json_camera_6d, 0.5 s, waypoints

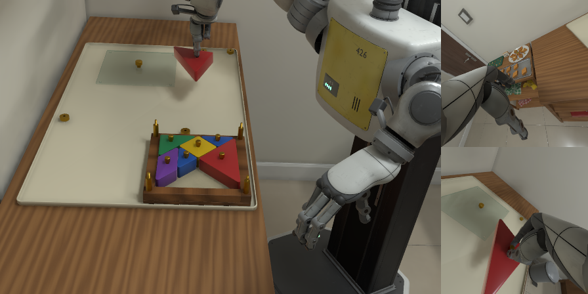R -71 -290 1562, -6 82 56, -10 -57 82, 1, tips 16 38 134, 17 62 135, 7 49 68, -11 46 60. L 184 124 853, -6 82 57, 90 -20 39, 104, tips 9 10 133, 25 -112 135, 6 -113 135, -11 -113 131. Base. Camera 810, 6 -82 -57
{"right": {"position": [-0.071, -0.290, 1.562], "rotation": [-0.993, 0.002, -0.116, -0.096, -0.567, 0.818], "gripper": 0.001, "thumb": [0.016, 0.038, 0.134], "index": [0.017, 0.062, 0.135], "middle": [0.007, 0.049, 0.068], "ring": [-0.011, 0.046, 0.060]}, "left": {"position": [0.184, 0.124, 0.853], "rotation": [-0.433, -0.535, 0.726, 0.899, -0.200, 0.389], "gripper": 0.104, "thumb": [0.009, 0.010, 0.133], "index": [0.025, -0.112, 0.135], "middle": [0.006, -0.113, 0.135], "ring": [-0.011, -0.113, 0.131]}, "base": [0.000, 0.000, 0.000]}

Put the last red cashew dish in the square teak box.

{"right": {"position": [-0.060, -0.174, 1.395], "rotation": [-0.817, 0.256, -0.516, -0.572, -0.474, 0.670], "gripper": 0.000, "thumb": [0.018, 0.051, 0.130], "index": [0.019, 0.050, 0.131], "middle": [0.007, 0.048, 0.068], "ring": [-0.011, 0.047, 0.060]}, "left": {"position": [0.184, 0.125, 0.853], "rotation": [-0.433, -0.536, 0.725, 0.899, -0.200, 0.389], "gripper": 0.104, "thumb": [0.009, 0.010, 0.133], "index": [0.025, -0.112, 0.135], "middle": [0.006, -0.113, 0.135], "ring": [-0.011, -0.113, 0.131]}, "base": [0.000, 0.000, 0.000]}
